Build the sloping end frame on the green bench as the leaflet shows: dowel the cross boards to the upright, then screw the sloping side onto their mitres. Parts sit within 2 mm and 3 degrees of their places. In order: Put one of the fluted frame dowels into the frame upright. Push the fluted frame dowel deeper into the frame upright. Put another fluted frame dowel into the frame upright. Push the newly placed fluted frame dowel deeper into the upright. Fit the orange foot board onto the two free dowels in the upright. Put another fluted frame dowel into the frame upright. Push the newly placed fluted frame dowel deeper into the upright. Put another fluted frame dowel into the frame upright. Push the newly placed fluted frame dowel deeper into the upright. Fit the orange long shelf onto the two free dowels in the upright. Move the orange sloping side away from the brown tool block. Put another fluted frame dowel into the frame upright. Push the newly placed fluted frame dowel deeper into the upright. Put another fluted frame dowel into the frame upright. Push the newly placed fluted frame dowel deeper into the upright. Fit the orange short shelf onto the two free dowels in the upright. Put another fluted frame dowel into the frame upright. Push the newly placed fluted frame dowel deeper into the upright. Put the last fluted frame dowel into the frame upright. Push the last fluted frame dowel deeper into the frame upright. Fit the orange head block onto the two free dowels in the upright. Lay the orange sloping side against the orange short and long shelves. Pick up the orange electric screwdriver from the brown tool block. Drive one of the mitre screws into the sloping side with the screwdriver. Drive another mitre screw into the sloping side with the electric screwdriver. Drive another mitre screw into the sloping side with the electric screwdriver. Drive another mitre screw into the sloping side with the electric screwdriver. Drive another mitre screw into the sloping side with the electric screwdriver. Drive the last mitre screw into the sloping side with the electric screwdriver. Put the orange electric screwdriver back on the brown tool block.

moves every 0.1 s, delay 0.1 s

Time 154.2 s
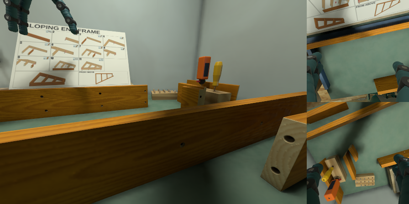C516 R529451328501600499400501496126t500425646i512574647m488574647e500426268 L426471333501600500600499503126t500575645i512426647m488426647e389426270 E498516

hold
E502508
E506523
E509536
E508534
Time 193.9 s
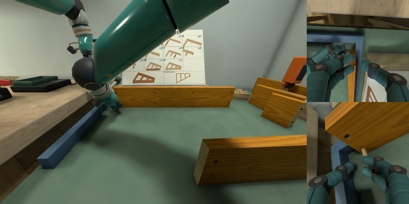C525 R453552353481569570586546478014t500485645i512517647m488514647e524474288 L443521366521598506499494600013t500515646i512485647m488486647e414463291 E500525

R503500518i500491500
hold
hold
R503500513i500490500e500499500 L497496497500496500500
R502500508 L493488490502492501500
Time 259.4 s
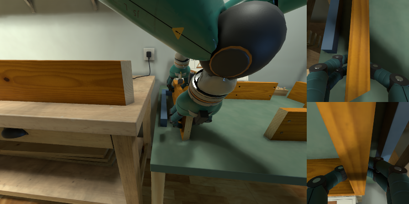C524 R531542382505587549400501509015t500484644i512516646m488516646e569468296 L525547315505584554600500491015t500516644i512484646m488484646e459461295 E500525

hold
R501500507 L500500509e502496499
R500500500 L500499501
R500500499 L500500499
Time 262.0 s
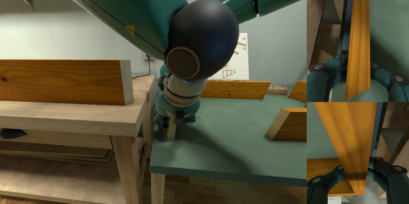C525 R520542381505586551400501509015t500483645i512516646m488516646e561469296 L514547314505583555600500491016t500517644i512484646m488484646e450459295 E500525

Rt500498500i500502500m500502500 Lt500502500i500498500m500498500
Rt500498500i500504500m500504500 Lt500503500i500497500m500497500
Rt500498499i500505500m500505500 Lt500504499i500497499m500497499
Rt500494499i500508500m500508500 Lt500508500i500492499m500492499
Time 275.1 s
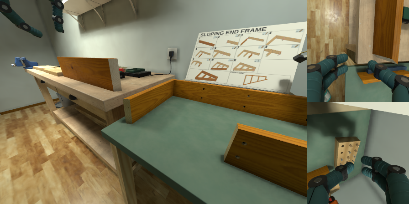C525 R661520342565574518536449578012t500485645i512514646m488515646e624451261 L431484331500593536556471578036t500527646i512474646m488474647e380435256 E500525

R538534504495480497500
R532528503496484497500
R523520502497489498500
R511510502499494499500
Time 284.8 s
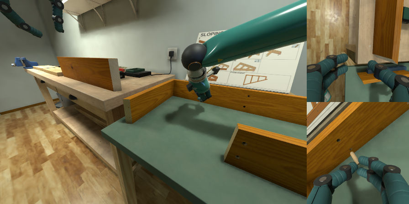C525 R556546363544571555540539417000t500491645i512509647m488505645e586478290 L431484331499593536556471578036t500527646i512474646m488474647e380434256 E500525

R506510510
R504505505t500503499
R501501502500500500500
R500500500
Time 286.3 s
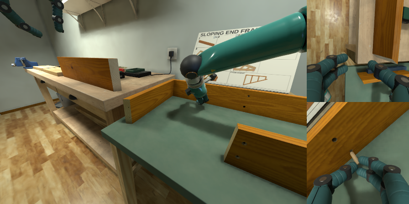C525 R557551367545570555538540417000t500491645i512509647m488504645e583482290 L431484331500593536556471578036t500527646i512474646m488474647e380435256 E500525

R503501503
R503502503
R502502503
R501503502
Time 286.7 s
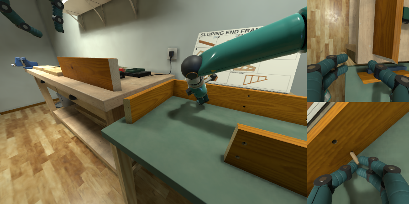C525 R558552369545570555538540417000t500491645i512509647m488504645e583482290 L431484331500593536556471578036t500527646i512474646m488474647e380435256 E500525

R501504501
R501504501
R501503502
R501501502
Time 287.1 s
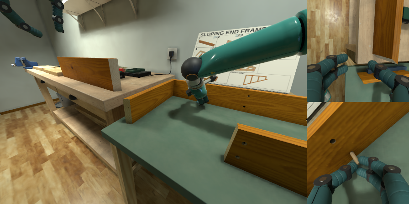C525 R559553369545570555538540417000t500491645i512509647m488504645e583483290 L431484331500593536556471578036t500527646i512474646m488474647e380435256 E500525

R502500502
R502499502
R502499502
R502499502
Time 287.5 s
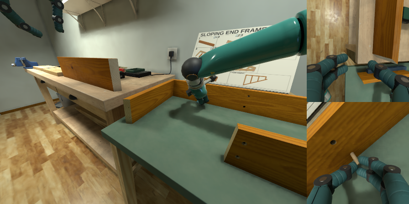C525 R559553370545570555538540417000t500492645i512509647m488504645e583483291 L431484331500593536556471578036t500527646i512474646m488474647e380435256 E500525

R502499502
Rt500503498
Rt500504498i500494498
Rm500499499
Ri500493498
Rt500507497i500491496m500497498
R501501501t500517491i500482492m500489495
Rt500517491i500483492m500489495
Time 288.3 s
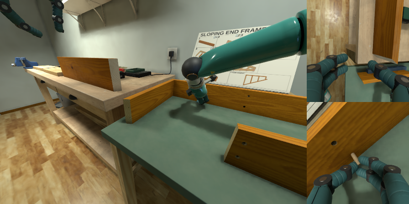C525 R559553370545571555538540417000t500493645i512509647m488503644e583483291 L431484331500593536556471578036t500527646i512474646m488474647e380435256 E500525

R501501500t500505498i500494498m500497499
R501501500t500498500i500501500m500504501
Rt500496500i500503500m500506501
Rt500495500i500504500m500506501
Rt500495501i500504500m500506501
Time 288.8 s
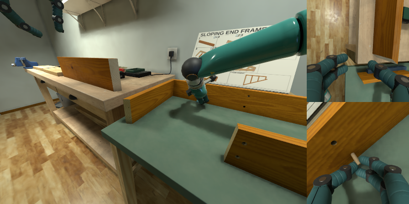C525 R559553370545570555538540417000t500492644i512511647m488503644e582483291 L431484331500593536556471578036t500527646i512474646m488474647e380435256 E500525

Rt500494501i500504500m500507501
Ri500502499m500506501
Rm500505501
Rt500499500
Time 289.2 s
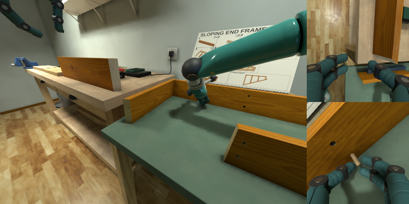C525 R560554370545570555538540417010t500485645i512515647m488511645e582483291 L431484331500593536556471578036t500527646i512474646m488474647e380435256 E500525

R499500499m500502501
R496500495m500502501
R493500491
R493500492501496500500m500502501
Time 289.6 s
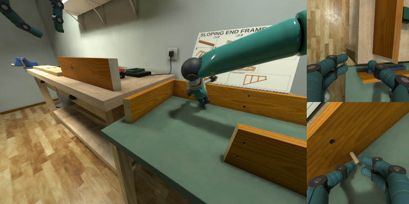C525 R558553369545570555538540417012t500484645i512515646m488513646e583483290 L431484331500593536556471578036t500527646i512474646m488474647e380435256 E500525

R494500495501492501500m500503501
R496499499502488502500
R496499501503486502500e517492495
R496498502503485502500
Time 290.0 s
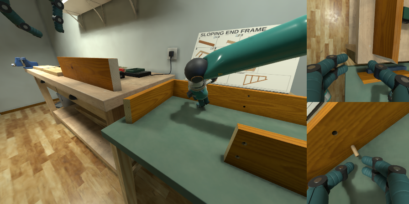C525 R556553368536570562548543424013t500484645i512515646m488515647e587482289 L431484331500593536556471578036t500527646i512474646m488474647e380435256 E500525

R496498503502486501500
R498499502501491501500m500499500
hold
hold
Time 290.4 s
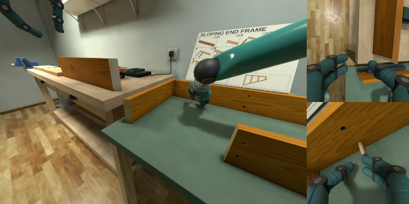C525 R554553369524568569559546433014t500484645i512515646m488515647e593480287 L431484331500593536556471578036t500527646i512474646m488474647e380435256 E500525

hold
R502499500
R503499501
R503499503
R503499505
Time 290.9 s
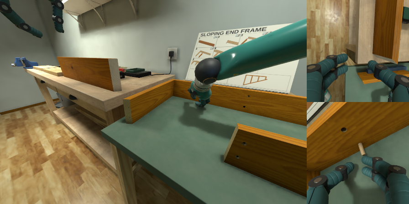C525 R555552369524569569559546433013t500484645i512515646m488515647e594479287 L431484331500593536556471578036t500527646i512474646m488474647e380435256 E500525

R504499506i500499500
R506498508
R508498510
R509498512i500497500
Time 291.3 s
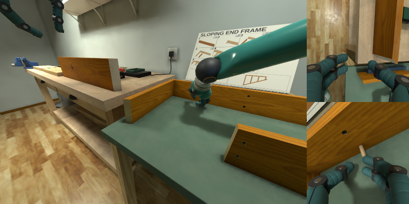C525 R556552370524569568559546433014t500484645i512517647m488515647e593479287 L431484331500593536556471578036t500527646i512474646m488474647e380435256 E500525

R510498513i500496500
R511498514i500495500
R511499514i500494500
R512499513i500493500
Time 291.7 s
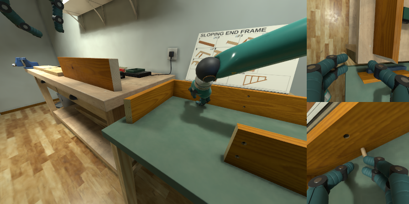C525 R557552372524570568558546433015t500484645i512518646m488515647e593480288 L431484331500593536556470577036t500527646i512474646m488474647e380435257 E500525

Ri500492500
Ri500491500
R511499512i500490500
hold
Ri500489500
R508499509
R505500505i500489499
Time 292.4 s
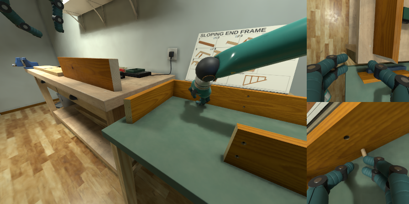C525 R557552373524570567558545432015t500484645i512518647m488515647e593480288 L431484331500593536556470577036t500527646i512474646m488474647e380435257 E500525

R500501498i500489498
R493499491i500489498
R487484484
R483465478i500499499
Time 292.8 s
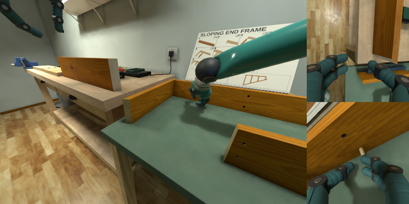C525 R556552370525569568558546433011t500484645i512510647m488515647e593480287 L431484331500593536556471578036t500527646i512474646m488474647e380435256 E500525

R484454477i500506500e508472499
R486453478i500508500e506470499
R487453480e504472499
R486452480e502473499
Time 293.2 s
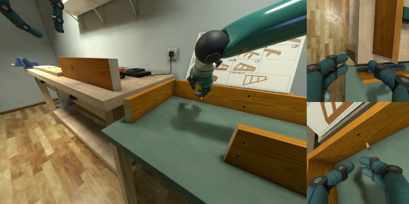C525 R549535361524568569559546434011t500484645i512511646m488515647e596469286 L431484331500593536556471578036t500527646i512474646m488474647e380435256 E500525

R486451480e500473499
R486452481e499474498
R489462484e498479498
R492472489
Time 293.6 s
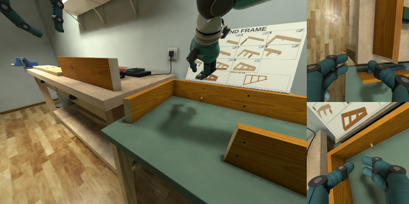C525 R543514353524568569559546434013t500484645i512514646m488515647e597458286 L431484331500593536556471578036t500527646i512474646m488474647e380435256 E500525

R496486494
hold
hold
hold
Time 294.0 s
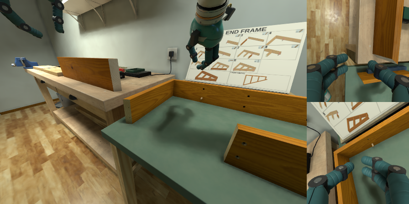C525 R541507349524569569559546433013t500484645i512514646m488515647e597454285 L431484331500593536556471578036t500527646i512474646m488474647e380435256 E500525

B501498501
B503493504
B507485508
B511477512
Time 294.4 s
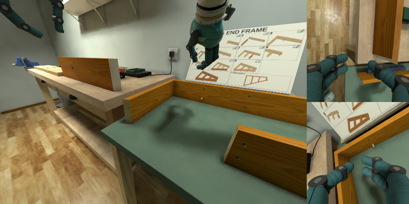C525 R541506350525568569559546433013t500484645i512514646m488515647e597454285 L431484331500593536556470578036t500527646i512474646m488474647e380435257 E500525

B513472515
B514469517
B515469517
B514471516
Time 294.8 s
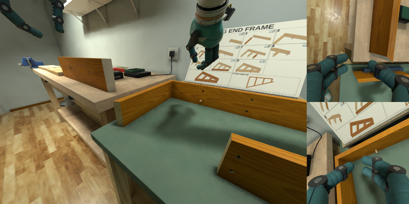C525 R541507350524569569559546433013t500484645i512514646m488515647e595454284 L431484331500593536556471578036t500527646i512474646m488474647e379435256 E500525

B512475513
B509481510
B505488506
hold
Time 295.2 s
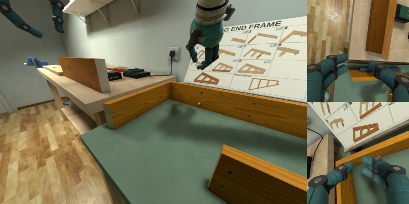C525 R541507350524569569559546433013t500484645i512514646m488515647e596454285 L431484331499593536556471578036t500527646i512474646m488474647e379435256 E500525

hold
hold
hold
hold
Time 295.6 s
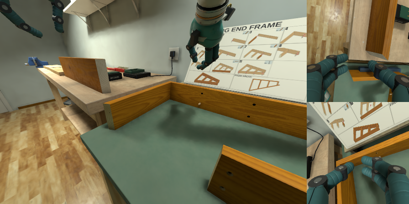C525 R541507350524568569559546433013t500484645i512514646m488515647e597454285 L431484331500593536556470578036t500527646i512474646m488474647e381435256 E500525

hold
hold
R509496495497496499500
R520492490493492497500
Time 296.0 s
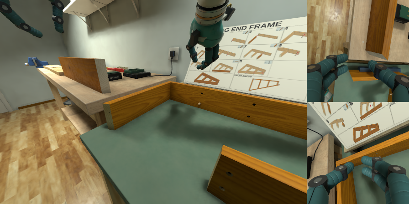C525 R541507349524569568559545434013t500484645i512514646m488515647e597454285 L431484331500593536556471578036t500527646i512474646m488474647e380435256 E500525

R533488484490487495500
R541485480487483494500
R544483478485481494500
R544483478484481494500
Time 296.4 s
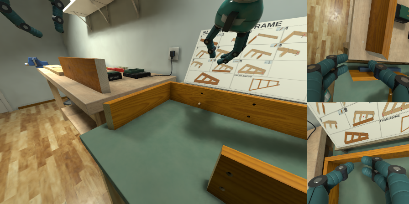C525 R556501342516578561575530442013t500484645i512514646m488515647e610449275 L431484331500593536556471578036t500527646i512474646m488474647e380435256 E500525

R544484478485481493500
R544484479485481493500
R544483479485481493500
R544483478485481493500
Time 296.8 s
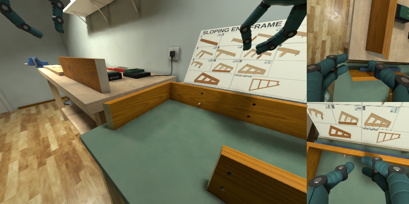C525 R575494332509589546591511461013t500484645i512514646m488515647e624444257 L431484331500593536556471578036t500527646i512474646m488474647e380435256 E500525

R544484478484481493500
R543484479484481493500e508493478
R543486479485482493500
R543489480485484493500
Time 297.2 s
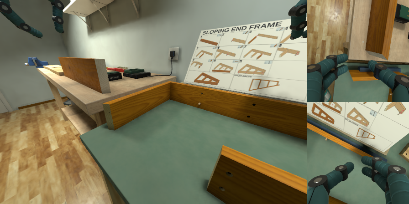C525 R594488322508596527599496487013t500484645i512514646m488515647e630441246 L431484331500593536556470578036t500527646i512474646m488474647e380435256 E500525

R542499481485488494500
R541508483486494494500
R540518485487500494500
R539526487487504494500
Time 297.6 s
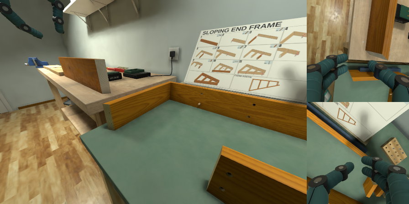C525 R612488314513599508599486503013t500484645i512514646m488515647e632441241 L431485331500593536556471578036t500527646i512474646m488474647e380435256 E500525

R539530487487505494500
R539531487487506494500
R538530487487506494500
R538531487487506494500
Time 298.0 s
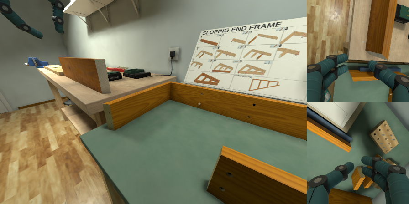C525 R629501307521597487598478498013t500484645i512514646m488515647e632445241 L431485331500593536556471578036t500527646i512474646m488474647e380435256 E500525

R539531487488506494500e499508510
R539531487488506493500e498508511
R539531487488506493500
R539531487488506494500
